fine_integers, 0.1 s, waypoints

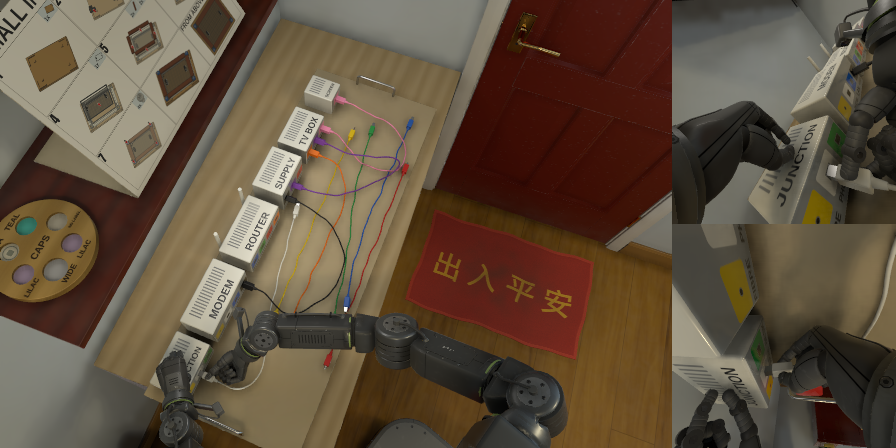R 636 136 49, 40 91 -11, -23 -2 -97, 0, tips 5 35 102, 14 53 107, 5 37 53, -8 36 47, -18 35 43. L 693 155 89, 41 -25 -88, -75 46 -48, 0, tips 13 -34 102, 13 -51 105, 6 -37 62, -8 -34 55, -18 -33 50. Base. Camera 295 129 1397, 25 -33 -91, -76 -65 3
63555,13633,4927,-16053,5113,-1569,0,516,3550,10194,1373,5314,10654,532,3734,5304,-848,3600,4699,-1833,3508,4280,69309,15479,8894,-13843,24646,-6265,0,1293,-3366,10170,1307,-5073,10497,562,-3682,6227,-805,-3352,5543,-1793,-3284,5041,0,0,0

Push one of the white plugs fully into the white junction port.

64158,14034,5224,-16033,5104,-1629,0,1549,5687,9200,1810,2235,9152,528,3734,5293,-859,3621,4710,-1807,3510,4285,69372,15492,7542,-13788,24866,-6211,3531,1521,454,10473,1270,-5074,10491,557,-3692,6173,-808,-3344,5541,-1776,-3287,5050,19,-56,-4
